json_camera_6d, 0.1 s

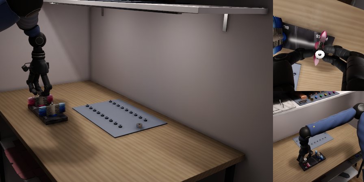R -460 18 1464, -3 96 29, -74 -22 63, 23, tips 0 -24 158, 15 22 160, -15 22 160. Base. Camera 534, 3 -96 -29
{"arm": {"position": [-0.460, 0.018, 1.464], "rotation": [-0.667, 0.192, -0.720, -0.744, -0.217, 0.632], "gripper": 0.023, "thumb": [0.000, -0.024, 0.158], "index": [0.015, 0.022, 0.160], "middle": [-0.015, 0.022, 0.160]}, "base": [0.000, 0.000, 0.000]}

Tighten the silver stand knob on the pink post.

{"arm": {"position": [-0.460, 0.019, 1.465], "rotation": [-0.290, 0.265, -0.920, -0.956, -0.116, 0.268], "gripper": 0.023, "thumb": [0.000, -0.024, 0.158], "index": [0.015, 0.022, 0.160], "middle": [-0.015, 0.023, 0.159]}, "base": [0.000, 0.000, 0.000]}
